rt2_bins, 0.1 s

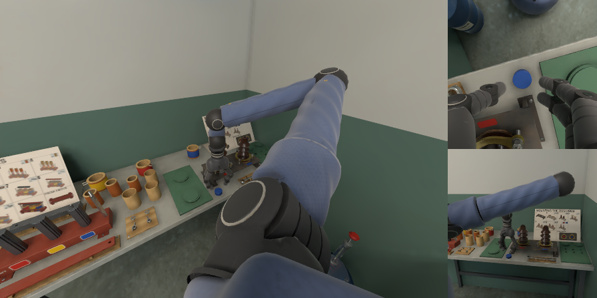R 332 -611 62, 0 1 -100, 82 57 0, 54, tips 0 -39 176, 15 37 178, -15 38 178. Base. Head -68 32. Camera 85 -92 642, 32 -78 -53, -93 -38 0

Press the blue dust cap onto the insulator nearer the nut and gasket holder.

0 128 128 128 128 128 128 165 128 128 128 128 128 128 128 128 128 128 128 128 128 128
